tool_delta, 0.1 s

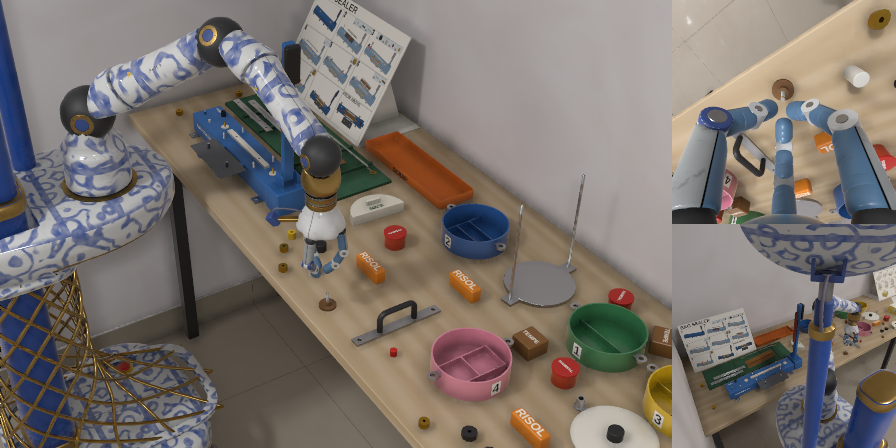R -33 1148 1476, -2 100 0, 49 0 87, 9, tips 0 -15 145, 10 6 145, -10 6 145. Base. Camera 1245, 0 58 82, 100 0 0

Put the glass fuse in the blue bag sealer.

R496501525500498500505t500499501i505502501m496502501 B500500500
